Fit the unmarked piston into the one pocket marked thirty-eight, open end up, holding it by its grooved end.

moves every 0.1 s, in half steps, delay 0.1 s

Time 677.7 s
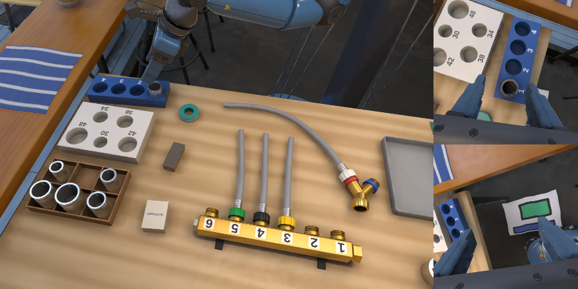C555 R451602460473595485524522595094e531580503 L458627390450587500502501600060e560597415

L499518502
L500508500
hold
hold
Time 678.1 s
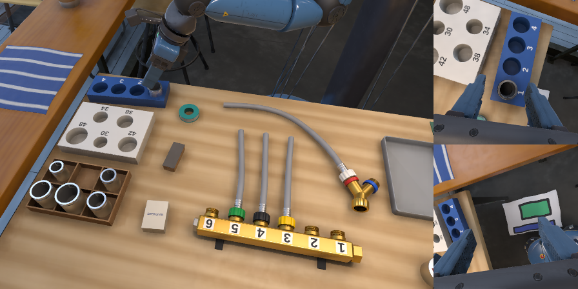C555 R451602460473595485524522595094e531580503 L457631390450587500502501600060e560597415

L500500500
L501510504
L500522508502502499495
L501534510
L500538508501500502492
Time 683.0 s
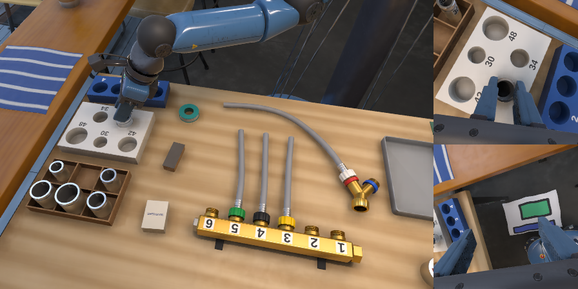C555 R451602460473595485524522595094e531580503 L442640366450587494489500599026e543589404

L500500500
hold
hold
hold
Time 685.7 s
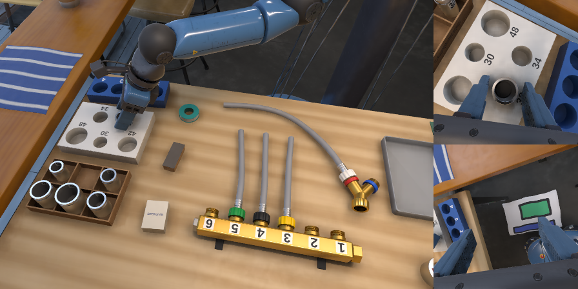C555 R451602460473595485524522595094e531580503 L441643366450587494489500599042e543589404

hold
hold
L501500502
L501502502
hold
L500504500
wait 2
L500500500
L500498500500500500515
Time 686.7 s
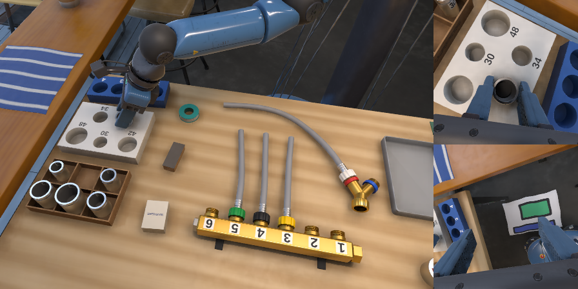C555 R451601460473595485524522595094e531580503 L442643366450586494489500599037e543589404

hold
hold
hold
hold
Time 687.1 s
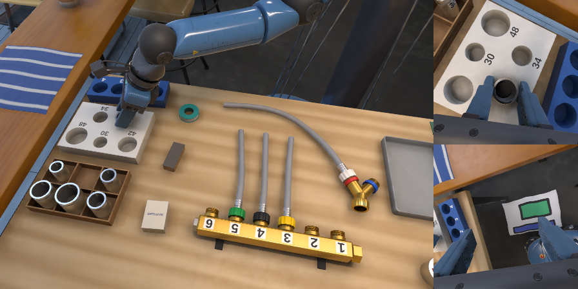C555 R451602460473595485524522595094e531580503 L441643366450586494489500599049e543589404

hold
L500496500500500500540
L502482499500500500540
L504464501500500500527
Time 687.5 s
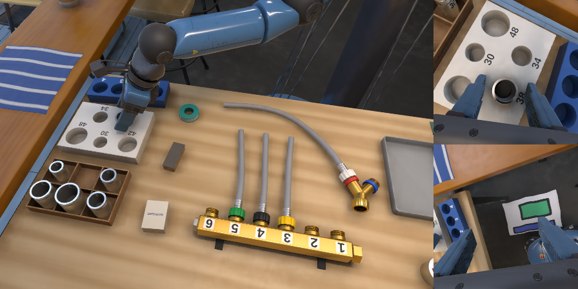C555 R451602460473595485524522595094e531580503 L441642366450587494489500599074e543589404

L517444502
L530428504
L538422504
L538426504
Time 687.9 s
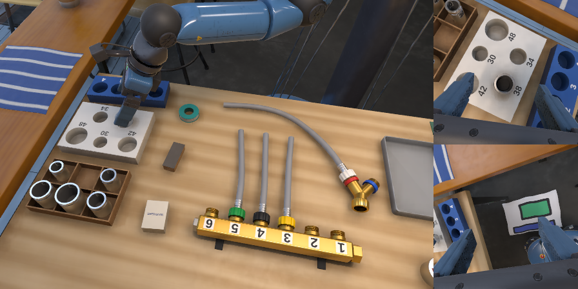C555 R451602460473595485524522595094e531580503 L446629367450586494488500599094e547591405

L532446504
L521466502
L511484501
L502494499
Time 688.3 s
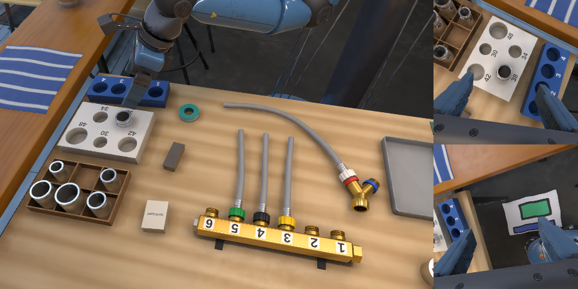C555 R451602460473595485524522595094e531580503 L452619368450586494489500599094e549592406

hold
hold
hold
hold
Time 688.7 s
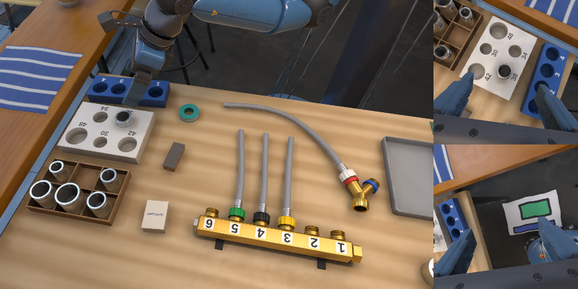C555 R451602460473595485524522595094e531580503 L452618368450586494489500599094e549592406

hold
hold
hold
hold
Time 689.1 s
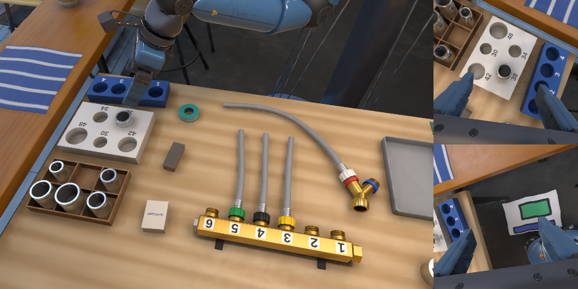C555 R451602460473595485524522595094e531580503 L452618368450586494489500599094e549592406

hold
hold
hold
hold
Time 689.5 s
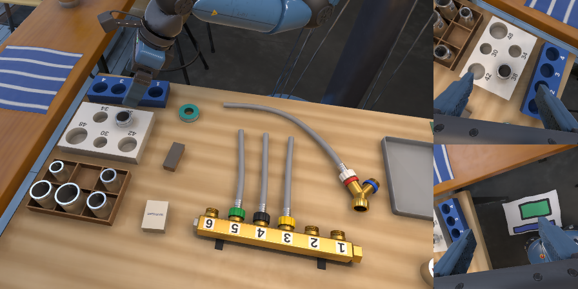C555 R451602460473595485524522595094e531580503 L452618368450587494489500599094e549592406

done
